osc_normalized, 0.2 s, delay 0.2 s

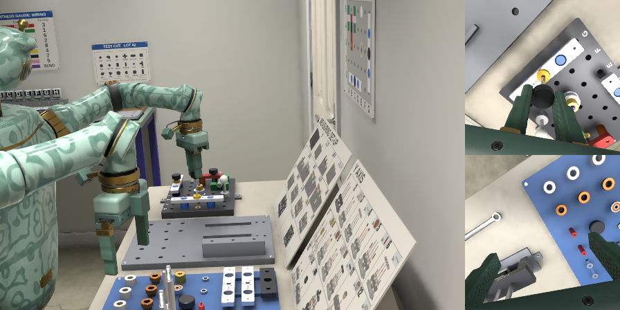R 448 -238 167, -1 0 -100, 17 99 0, 110. L 435 408 111, 3 0 -100, -64 76 -2, 26. Base. Camera 785 -1147 599, -15 95 -27, 99 14 -6

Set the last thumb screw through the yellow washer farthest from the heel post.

[0.000, 0.000, 0.000, 0.000, 0.000, 0.000, -1.00, 0.004, -0.011, -0.014, 0.004, -0.006, 0.000, 1.00, 0.000, 0.000, 0.000]
